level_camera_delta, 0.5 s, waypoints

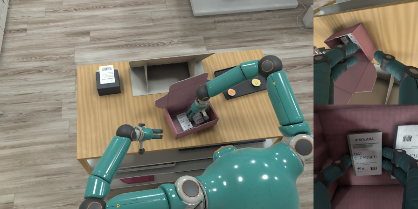R 225 1361 664, 1 100 1, -92 1 -39, 47, tips 0 -31 146, 12 33 147, -12 33 147. L 1 1201 495, 45 82 34, -89 40 21, 26, tips 0 22 145, 12 -21 147, -12 -21 147. Base. Camera 2203, 1 88 47, 100 -1 0

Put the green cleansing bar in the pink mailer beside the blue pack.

R500499500500500500527t500486500i500513500m500512500 L500500500t500500500i500500500m500500500 B500500500
